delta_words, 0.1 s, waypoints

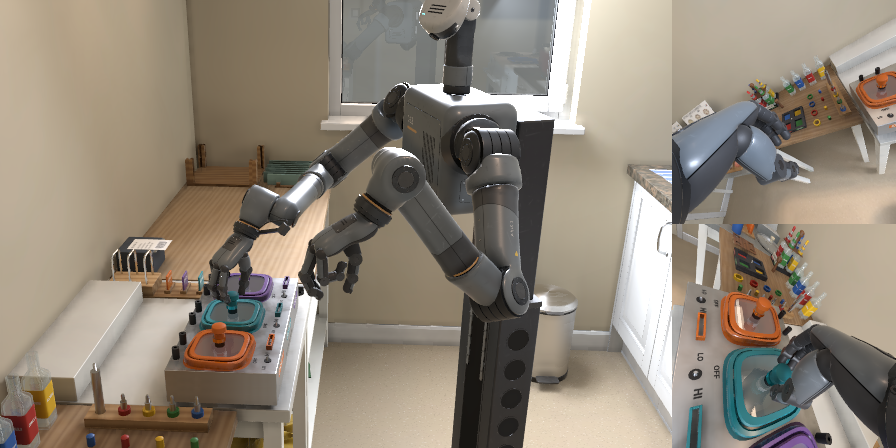R -235 756 1487, 0 100 1, -68 0 -73, 34, tips 16 22 124, 26 72 125, 6 72 124, -13 40 63. L -2 527 1065, 0 100 1, 96 0 27, 36, tips 17 -20 124, 26 -73 124, 6 -73 124, -13 -40 67. Base. Camera 1767, 0 36 93, 100 -1 0

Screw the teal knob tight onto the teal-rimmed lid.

R left 1 up 1 away 2 ccw 26 open 1t500500500i500500500m500500500r500500502 L right 0 tipaway 0 open 1t500500500i500500500m500499500r500500500 B500500501
